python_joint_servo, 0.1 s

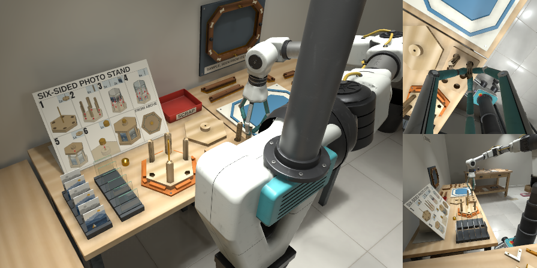R joints 74 79 -91 93 -95 72 18, 444 -457 113, 0 0 -100, -100 4 0, 12, tips 0 -13 199, 11 7 199, -10 7 199. Torso joints 458. Camera -220 324 937, 59 -49 -64, -62 -78 3
arm.servo_j([1.287, 1.375, -1.595, 1.631, -1.654, 1.263, 0.314])
arm.gripper.move(0.012)
arm.move_thumb(0.000, -0.013, 0.199)
arm.move_index(0.011, 0.007, 0.199)
arm.move_middle(-0.010, 0.007, 0.199)
torso.move(0.458)

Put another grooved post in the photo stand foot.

arm.servo_j([1.360, 1.371, -1.532, 1.708, -1.634, 1.397, 0.359])
arm.gripper.move(0.000)
arm.move_thumb(0.000, -0.005, 0.197)
arm.move_index(0.003, 0.002, 0.196)
arm.move_middle(-0.001, -0.001, 0.195)
